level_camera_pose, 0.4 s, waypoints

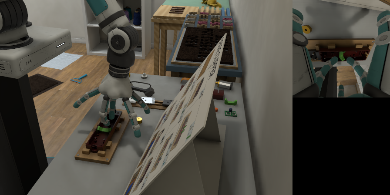R -107 494 736, -18 98 -5, -89 -18 -42, 158, tips 0 -119 127, 111 -36 129, 14 20 147, -69 95 129, -17 -5 147. Base. Camera 1364, 0 50 87, 100 0 0
R473624434482598495411482458158t500500500i500500500m500500500r500500500l500500500 B500500500

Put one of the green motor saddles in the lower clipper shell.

R472626432481598495410481460158i501500500m500499500
